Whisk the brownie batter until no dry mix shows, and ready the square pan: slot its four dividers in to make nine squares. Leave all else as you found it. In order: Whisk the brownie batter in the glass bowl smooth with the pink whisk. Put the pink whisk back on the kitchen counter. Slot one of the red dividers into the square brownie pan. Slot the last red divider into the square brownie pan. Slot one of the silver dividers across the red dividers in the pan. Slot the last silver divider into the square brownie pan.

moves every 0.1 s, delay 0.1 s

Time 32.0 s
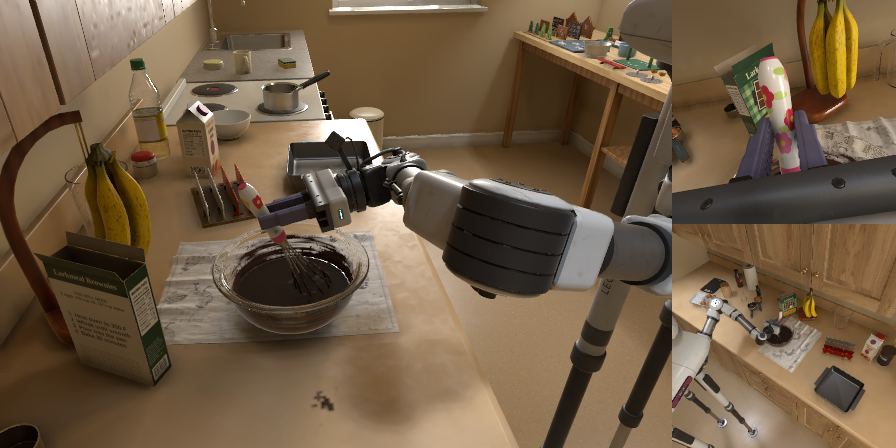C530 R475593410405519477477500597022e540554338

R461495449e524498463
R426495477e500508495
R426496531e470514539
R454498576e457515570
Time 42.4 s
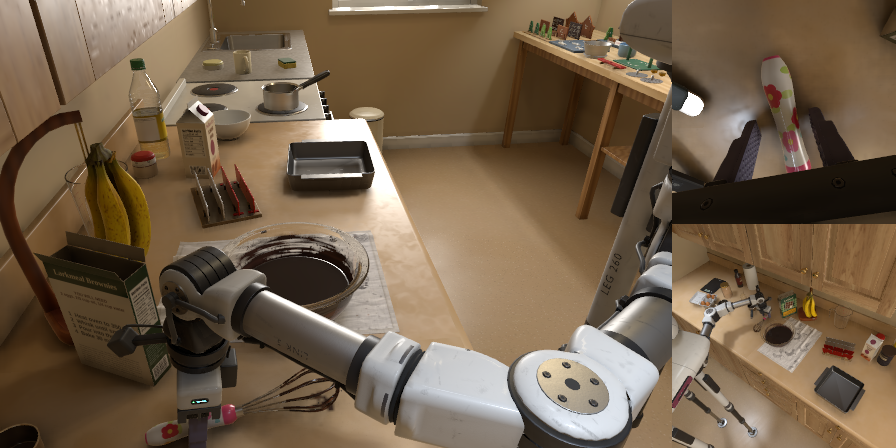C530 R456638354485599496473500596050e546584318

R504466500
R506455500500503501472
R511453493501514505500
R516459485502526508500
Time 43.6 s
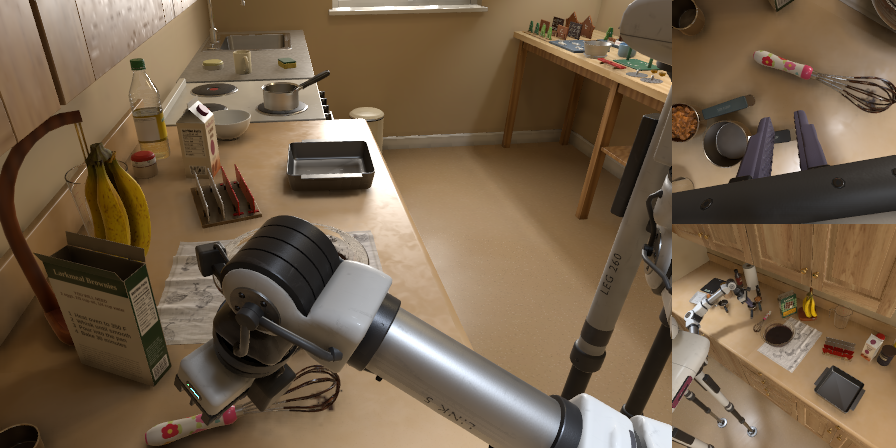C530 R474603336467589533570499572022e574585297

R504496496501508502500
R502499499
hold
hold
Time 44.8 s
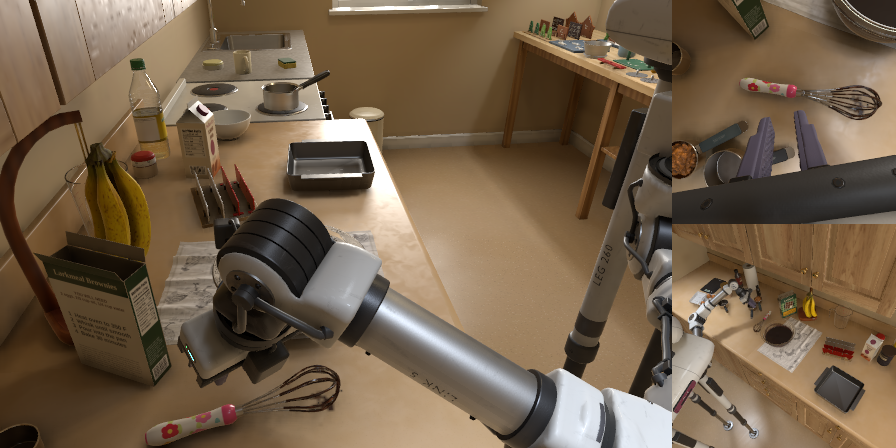C530 R472602351469588537577500564022e569586309

B490468482
B489465480
B489462478
B488460477
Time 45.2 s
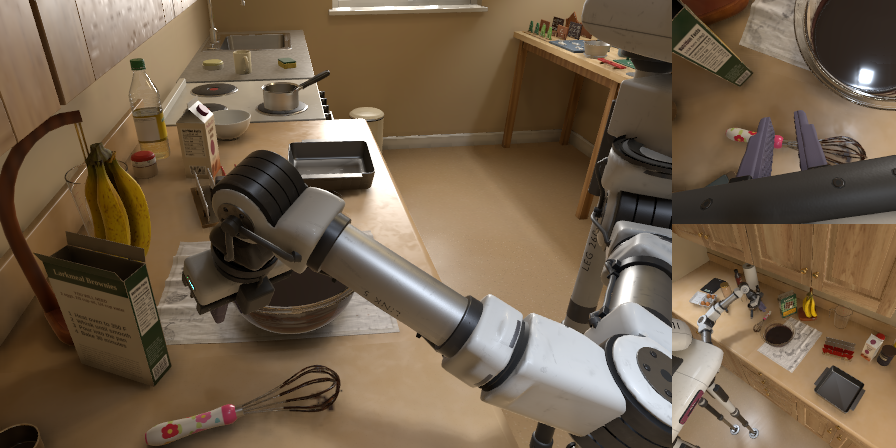C530 R467602373471588538580500560022e563586324

B488458476
B487457475
B487456474
B486455474
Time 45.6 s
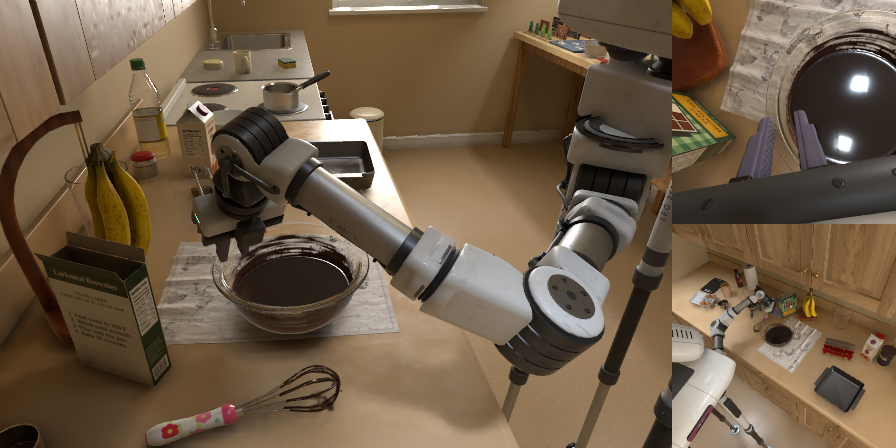C530 R462602406474588540584500554022e555586349

B486455474
B486455475
B487456475
B487458476
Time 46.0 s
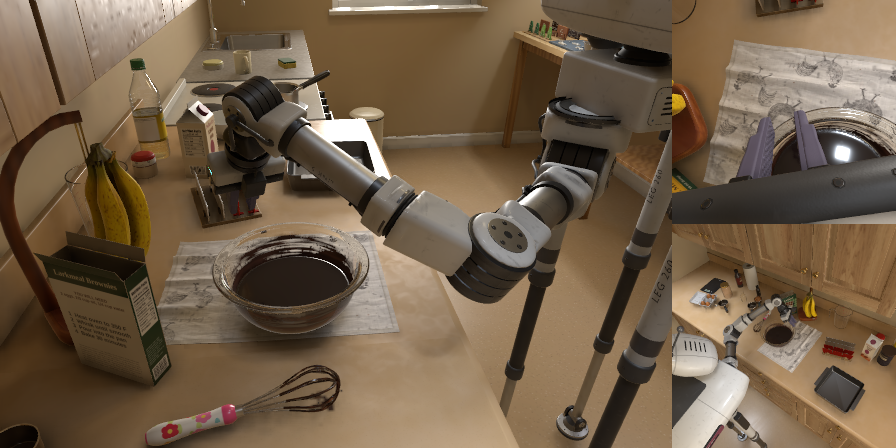C530 R460602441477588542588500548022e548586378

B488460477
B489463478
B490465480
B490468482
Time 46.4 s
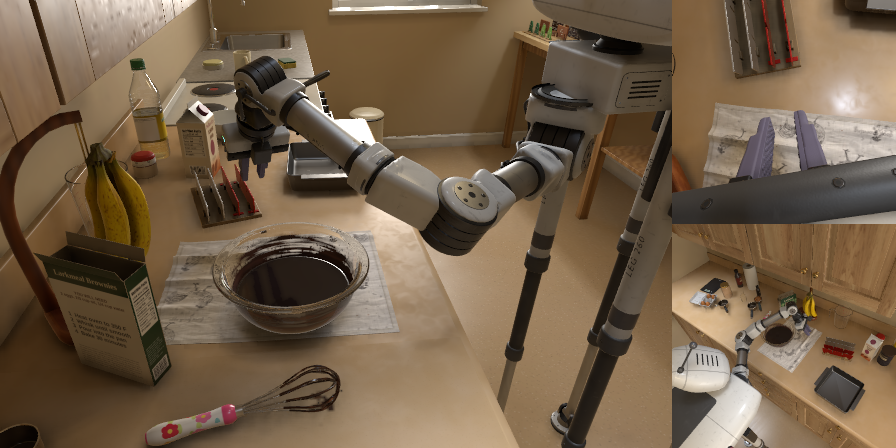C530 R460602472480588543591500542022e544586403

B491472484
B493476485
B495480488
B496484491
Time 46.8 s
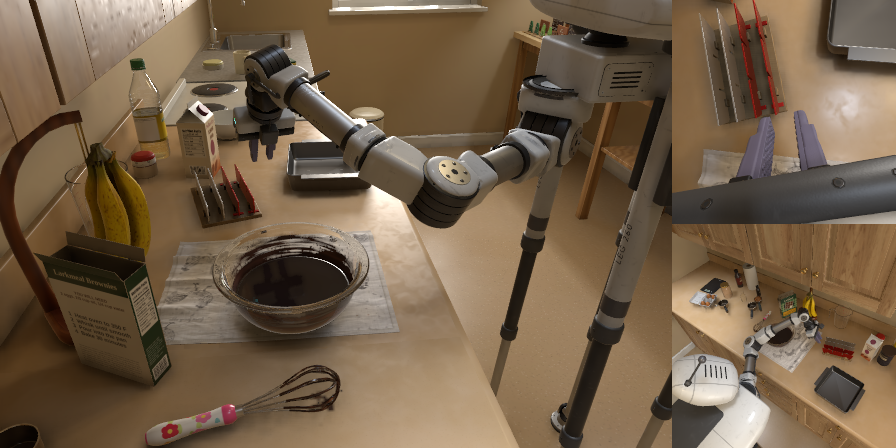C530 R461601493482588544593500537022e542586422

B497488494
B498493496
hold
hold
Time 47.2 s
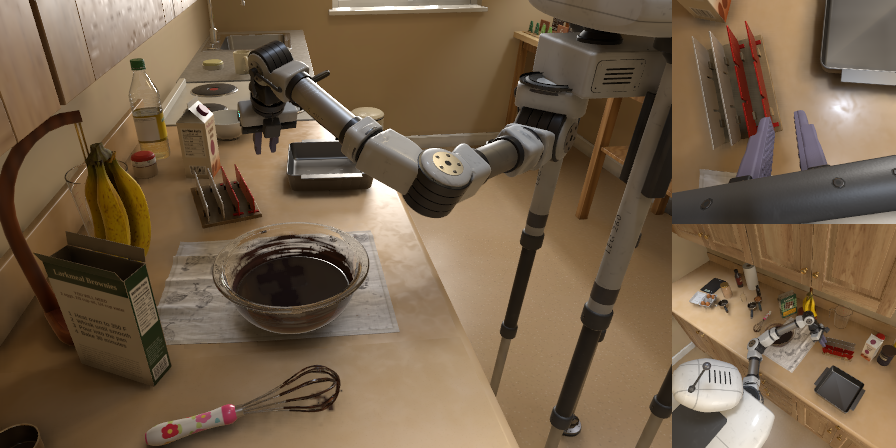C530 R462602501483588545593500536022e541586430

hold
hold
hold
R496505503
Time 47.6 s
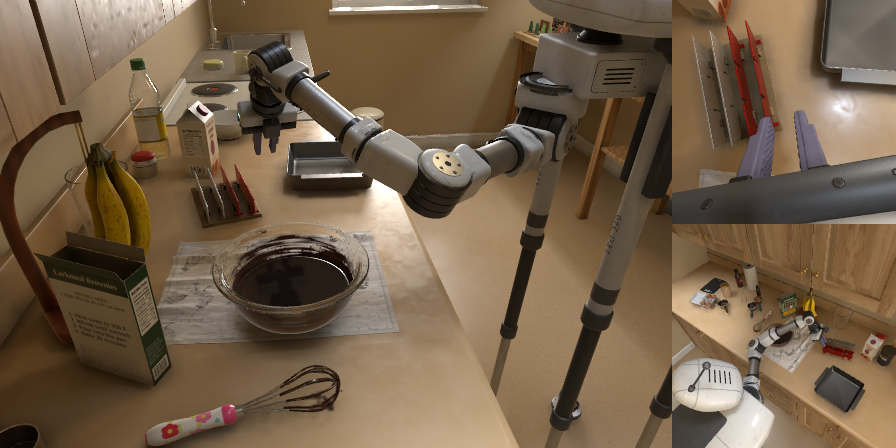C530 R462602501483588545593500536022e541586430

R492511506
R484521512500499500500
R478528516
R475532519501499500500
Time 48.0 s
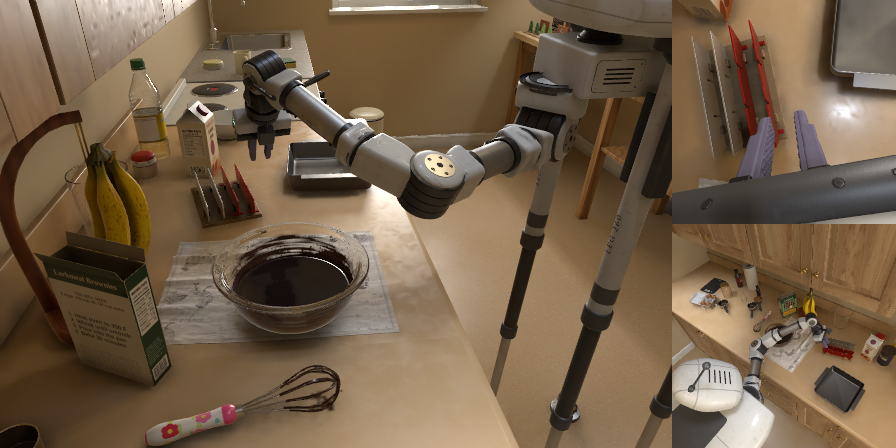C530 R456610506483588545593500537022e537589434

R475533519501499501500
R478533518
R483532517500499501500
R488531516
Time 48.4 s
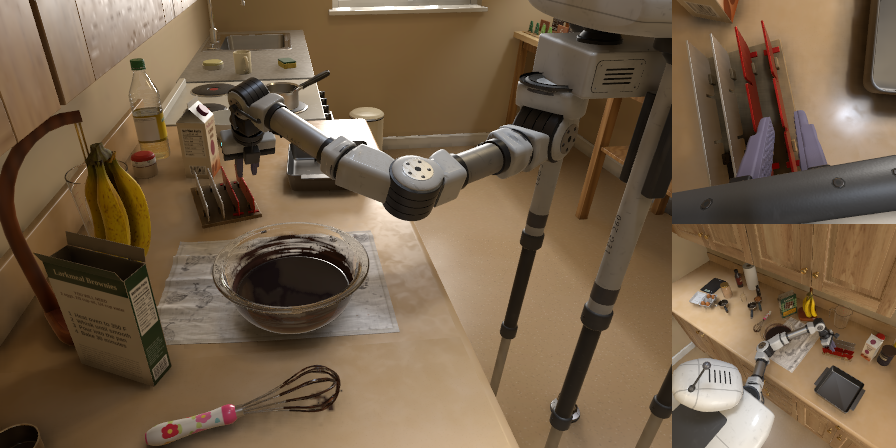C530 R448622513482587545593500537022e533593440

R492528515
R495523511
R497516508
R498508504
